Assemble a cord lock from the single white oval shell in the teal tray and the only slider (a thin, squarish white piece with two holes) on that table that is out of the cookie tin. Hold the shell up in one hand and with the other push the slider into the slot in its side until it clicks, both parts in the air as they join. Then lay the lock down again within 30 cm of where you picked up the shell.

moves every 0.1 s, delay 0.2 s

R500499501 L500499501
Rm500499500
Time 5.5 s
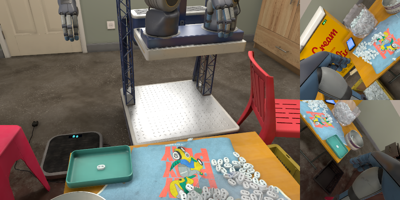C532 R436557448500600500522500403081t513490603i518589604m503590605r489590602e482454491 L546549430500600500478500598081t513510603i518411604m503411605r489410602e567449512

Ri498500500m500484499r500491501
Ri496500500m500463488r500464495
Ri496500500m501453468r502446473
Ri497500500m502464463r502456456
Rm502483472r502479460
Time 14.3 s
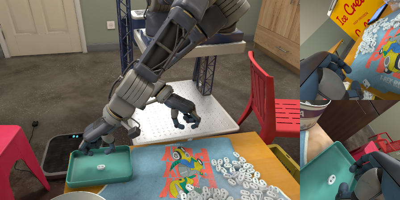C532 R463619368500600500401500485016t514519590i514560592m505536562r491534555e530523424 L527619397530593478415536538010t514476590i515444591m505463562r491466555e554537438

R500516498 L503513498t500502501i500499501m500500501r500500501
R501509500 L503508499500500499500t500499500i500502500m500500501r499500500
R501505501 L502505499t500503502i500498502r500500501
R500503500 L501503499t500502501
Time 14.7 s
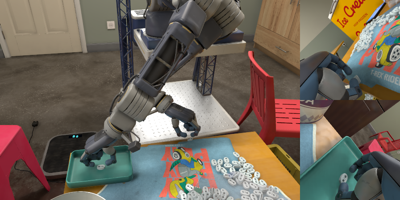C532 R463626367500600501401500486016t514519590i514560592m505536562r491534555e529529423 L528625395534591477417540539005t515473589i515447590m505464561r492466555e552543439

R500502500
hold
hold
hold
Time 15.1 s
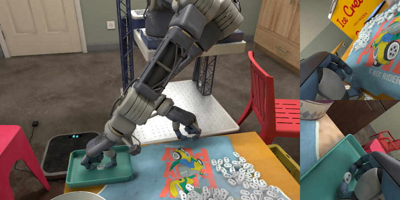C532 R463628367500600500401500486016t514519590i514559591m505536562r491534555e528530423 L529627395534591477417541539008t515475590i515446592m505463562r492466555e551543439

hold
hold
hold
hold
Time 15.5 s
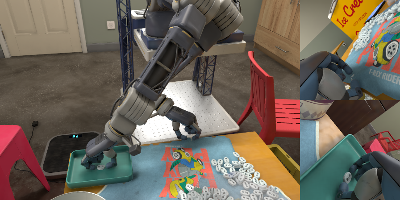C532 R463628367500600500401500486016t514519590i514559591m505536562r491534555e529530423 L529627395534591477417541539008t515475590i515446592m505463562r492466555e552543439

Lt500501500
hold
R500498501i500501501
R500496501 L500501500
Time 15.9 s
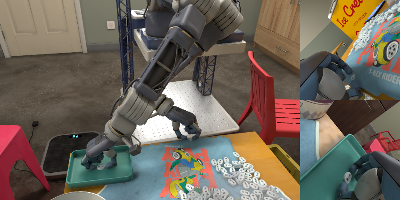C532 R463628367500600500401500486016t514519590i514560591m505536562r491534555e529530423 L529627395534591477417541539008t515475590i515446592m505463562r492466555e552543439

R501495500
hold
Ri500499499
Lt500502501
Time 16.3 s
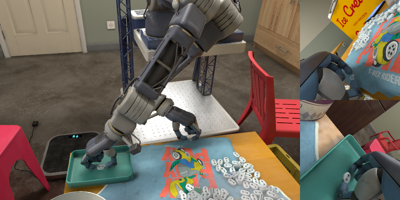C532 R463627367500600500401500486016t514519590i514560592m505536562r491534555e529529423 L529627395534591477417541539008t514475590i515446592m505463562r492466555e551544439

hold
hold
hold
Rt500505500i500495500 L501501500t501497501i500505500
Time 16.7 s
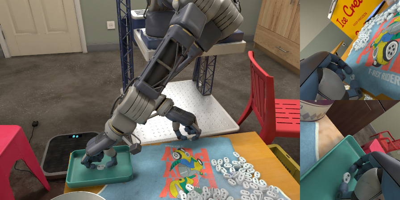C532 R463627367500600500401500486016t514519590i514560591m505536562r491534555e529529423 L529627395534591477417540539008t514475590i515446592m505463562r492466555e551544439

R499499501
Lt500496501
Ri500495500
L501501500
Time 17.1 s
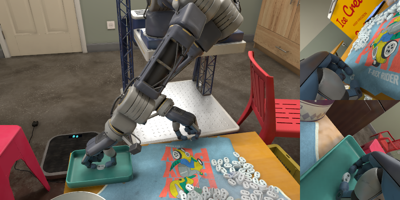C532 R463627367500600500401500486010t514523591i514556591m505536562r491534555e529529423 L529627395534591477417540539004t514473591i515450592m505463562r492466555e552544439

Rt500499500i500499500 Lt501500500
Rt500500499i500499499m500500499 Lt501499499i501504499r500500499
Rt501503498i501497498m500500498r500500498 Lt501499500i500501500r500500501
Rt501507497i501493497m500500497 Lt501499499i500502499r500501500
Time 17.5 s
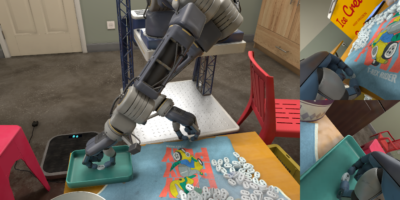C532 R463627367500600500401500486009t514523591i515553592m505536562r491534555e529529423 L529627395534591477417540539001t514471591i515451592m505463562r492466555e551544439

Rm500500497r500500497 Lt501499500i500499500r500500501
Rt500506498m500500497 Lt501499501i500499500
Rm500500497r500500498
Rr500500498
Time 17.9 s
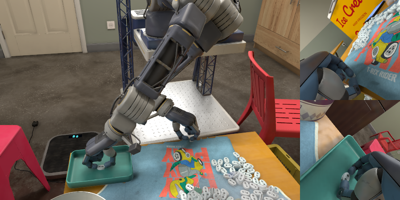C532 R463627367500600500401500486009t515524590i515553592m505536559r491534553e529529423 L529627395534591477417540539000t514470590i516452591m505463562r492466556e551544439

Rm500500497r500500498
hold
Rm500500498r500501498
L501499500
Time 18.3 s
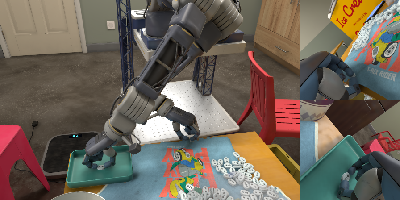C532 R463627367500600500401500486009t515523591i515553592m505536555r491534550e529529423 L529627395534591477417540539000t514469591i515452592m505463562r492466556e551544439

Rm500501498r500501498 L501497500
L501493500501500502500
L502488500505500508500e522490494
Rm500501499r500501499 L504485499509500513500
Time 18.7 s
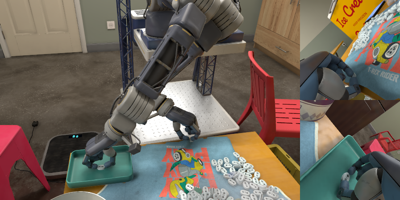C532 R463627367500600500401500486009t515523591i515553592m505537553r491535548e529529423 L529626395533592478417539539000t515469591i515452592m505463562r492466556e552542439

L505484499510500515500
L503486499509500513500
L502492500
L501497501501500502500
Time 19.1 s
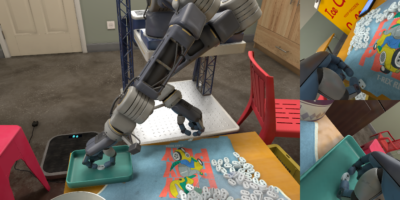C532 R463627367500600500401500486010t515523591i515553592m505538552r491536547e529529423 L530620394514599491411517543000t515469591i515452592m505463562r492466556e566535436

L500499501
L500499500
L499500501499500499500t500507500i499493500
L498503502497501496500
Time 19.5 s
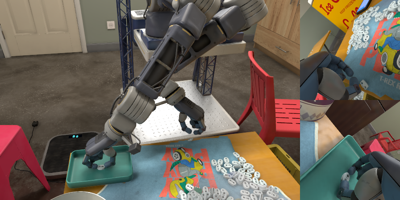C532 R463627367500600500401500486010t515523591i515553592m505538552r491536547e529529423 L530620394512599492411514543000t515469591i515452592m505463562r492466556e567535436

L497505502494501493500
L497505502493500492500
L497506502493500492500
L497506503494501492500
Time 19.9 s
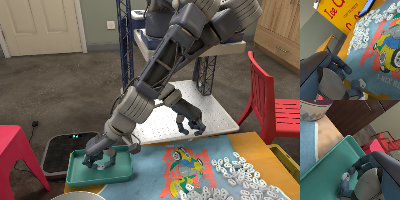C532 R463627367500600500401500486010t515523591i515553592m505538552r491536547e529529423 L529622395520597485413525543009t515476591i515445592m505463562r492466556e561537437

L497506502495501494500
L500507500497500497500
L502508499
L502506499
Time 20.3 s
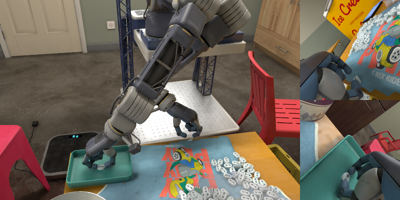C532 R463627367500600500401500486010t515523591i515553592m505538552r491536547e529529423 L529625395529593478416536541009t515476591i515445592m505463562r492466556e555541438

L501503500
L501501500
hold
hold
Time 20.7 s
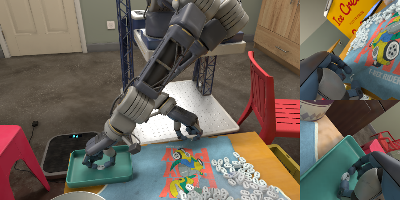C532 R463627367500600500401500486010t515523591i515553592m505538552r491536547e529529423 L529627394529593478416536541009t515476591i515445592m505463562r492466556e555543438

hold
hold
L499496502t500498499i500501499r500500499
L498492502t500496499i500504499m500500499r500500498
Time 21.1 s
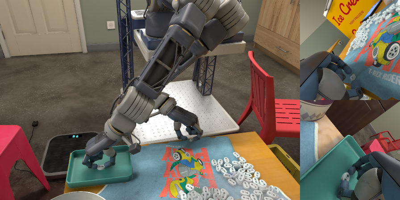C532 R463627367500600500401500486010t515523591i515553592m505538552r491536547e529529423 L529627394529593478416535541009t515476591i515445592m505463562r492466556e555543438

L498492502501504498500t500498500i500501500m499500500r500500499
L499494501502508497500t500497499i500503499m500500499r500500499
L500494501504512496500t501495498i501504498m500500497r500500497e506494498
L500494501505515495500t500501500i500501500m500500501r500500501e512495497
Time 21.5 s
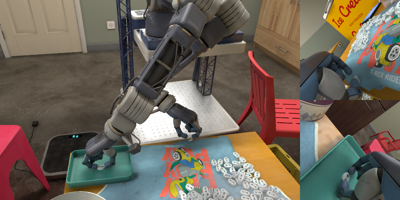C532 R463627367500600500401500486010t515523591i515553592m505538552r491536547e529529423 L529624395530593478419537546006t515473590i515447591m505463562r492466555e555540438

L500494501506517494500i500498501
L500494501506517494500m500500502
L499495501506517494500m500500501
L499496501505517494500
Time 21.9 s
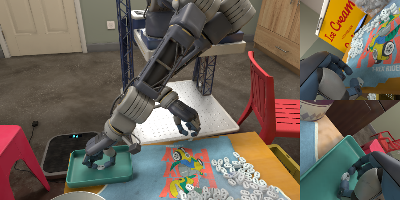C532 R463627367500600500401500486010t515523591i515553592m505538552r491536547e529529423 L529622395532592479436538567006t515474590i515447591m505464562r492466555e559536437

L500497501505517494500e509492499
L499496501506517494500
L499497501506517494500e510492499
L499497502506517495500
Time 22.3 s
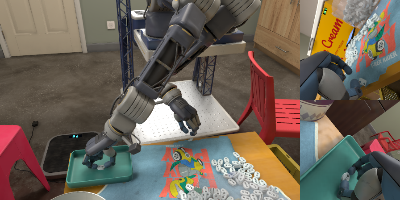C532 R463627367500600500401500486010t514523591i515553592m505538552r491536547e529529423 L528621395535591478459536584007t515474590i515446591m505464562r492466556e562531437

L500498502506516495500
L500498501506517494500
L499499501506517494500
L499499502506517494500
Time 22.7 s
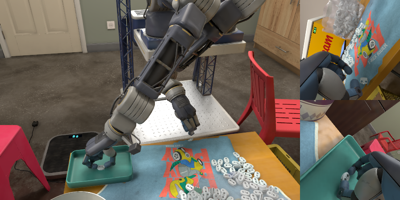C532 R463627367500600500401500486010t514523591i515553592m505538552r491536547e529529423 L528620396537590477485530594007t515474590i515446591m505464562r492466556e565526437

Rt499506497 L499499502505517494500
L500499501505517495500e509490501
L500500501506517495500
L499500501506517494500
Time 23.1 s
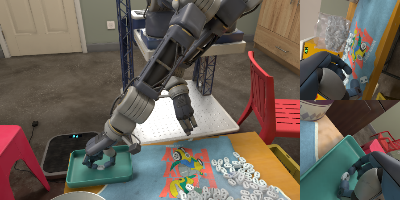C532 R463627367500600500401500486010t514524591i515553592m505538552r491536547e529529423 L528620396539589475513522597007t515474590i515446591m505464562r492466556e568521438

L499499501506517494500
L500500501506516494500
L500500501504513496500
L500500501503509497500
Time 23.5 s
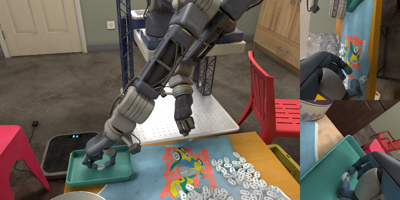C532 R463627367500600500401500486009t513524591i515553592m505538552r491536547e529529423 L527621396540588473538510592007t515474590i515446591m505464562r492466556e570516438

L501499501502505498500
hold
L500499500
hold
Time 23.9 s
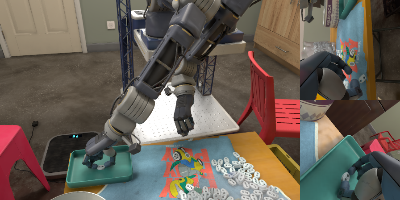C532 R463627367500600500401500486009t513524591i515553592m505538552r491536547e529529423 L528621396540587472547506588007t515474590i515446591m505464562r492466556e571515439

L500500500
L502505499498501503500
L505511498496501505500
L506511497497501503500
L504508497
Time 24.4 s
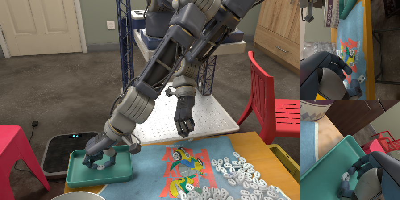C532 R463627367500600500401500486009t513524591i515553592m505538552r491536547e529529423 L528623395537588470547510587007t515474590i515446591m505464562r492466556e573518438

L503505498
L502503499
L501501500
hold
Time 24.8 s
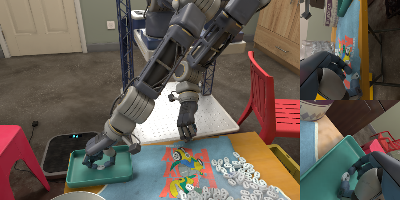C532 R463627367500600500401500486009t513524591i515553592m505538552r491536547e529529423 L530626394536588469548511587007t515474590i515446591m505464562r492466556e574520437

hold
hold
L500499501t500495500i500504500
L500500501
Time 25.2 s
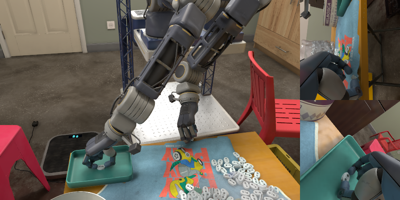C532 R463627367500600500401500486009t513524591i515553592m505538552r491536547e529529423 L530627394536588469548511587007t515474590i515446591m505464562r492466556e574520437

Li500504500
Li501504500
Li501504500
Lt500498500i501504500
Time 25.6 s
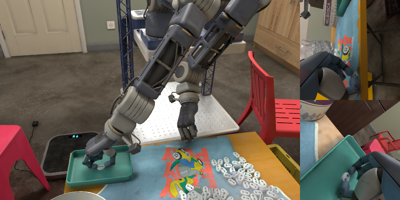C532 R463627367500600500401500486009t513524591i515553592m505538552r491536547e529529423 L530627394536588469548511587000t515470590i515451591m505464562r492466556e573521437

Lt500497500i500504500
Lt500497500i500504500
Lt500496500i500504500
Lt500496500i501504499
